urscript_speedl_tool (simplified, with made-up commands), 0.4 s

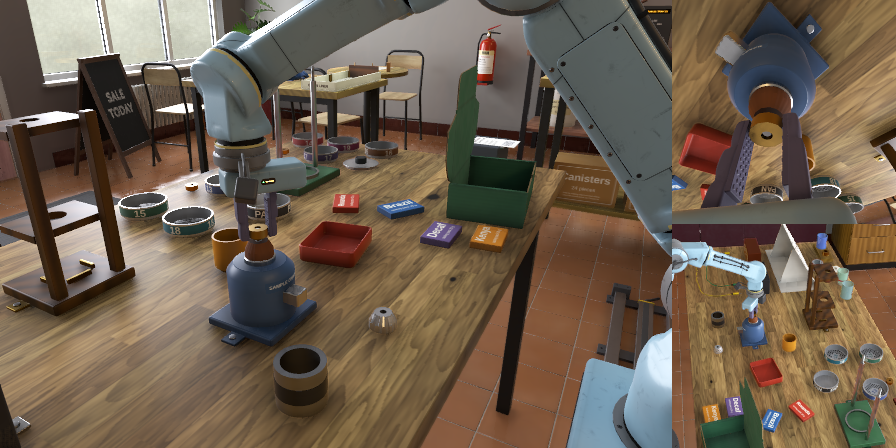R -118 266 612, 0 100 0, -91 0 -41, 25. Camera 401, 0 39 92, 100 1 0

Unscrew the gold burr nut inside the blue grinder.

speedl(in_tool([0.024, -0.012, 0.000, -0.01, -0.01, -2.10]), a=5)
rq_move(193)
